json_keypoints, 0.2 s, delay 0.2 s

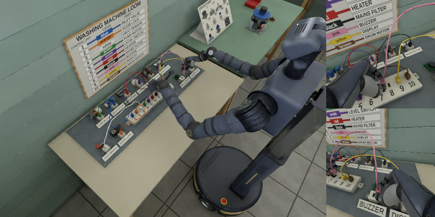R 648 -120 84, -3 63 -78, 100 4 0, 6, tips 15 32 124, 15 60 125, 6 45 63, -10 43 56, -22 42 51. L 666 132 85, 3 -36 -93, -100 -8 0, 5, tips 15 -33 124, 16 -61 126, 7 -45 63, -10 -43 56, -22 -42 51. Base. Camera 6 826 1194, 39 -44 -81, -73 -69 3
{"right": {"points": [650.9, -195.7, 177.1, 634.7, -120.5, 84.1, 660.4, -119.4, 84.1], "thumb": [14.7, 32.1, 124.3], "index": [15.5, 60.5, 125.4], "middle": [6.3, 45.0, 62.9], "ring": [-10.4, 42.8, 56.0], "little": [-21.9, 42.1, 51.1]}, "left": {"points": [662.6, 175.4, 196.6, 653.4, 131.1, 84.8, 678.6, 133.2, 84.7], "thumb": [15.3, -32.7, 124.3], "index": [16.0, -60.9, 126.2], "middle": [6.7, -45.0, 62.8], "ring": [-9.7, -43.2, 55.8], "little": [-22.0, -41.6, 51.0]}, "base": [0.0, 0.0, 0.000]}

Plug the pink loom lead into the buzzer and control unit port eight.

{"right": {"points": [650.9, -195.7, 177.1, 637.6, -120.3, 84.2, 657.5, -119.5, 84.1], "thumb": [15.3, 40.8, 122.1], "index": [16.5, 51.2, 122.5], "middle": [6.2, 45.1, 63.2], "ring": [-10.2, 42.5, 56.1], "little": [-21.2, 41.3, 51.8]}, "left": {"points": [662.6, 175.2, 196.8, 656.0, 131.2, 84.9, 675.9, 132.9, 84.8], "thumb": [16.2, -43.0, 121.4], "index": [16.5, -50.7, 122.9], "middle": [6.7, -45.1, 62.8], "ring": [-9.8, -42.8, 55.9], "little": [-21.4, -40.8, 51.7]}}
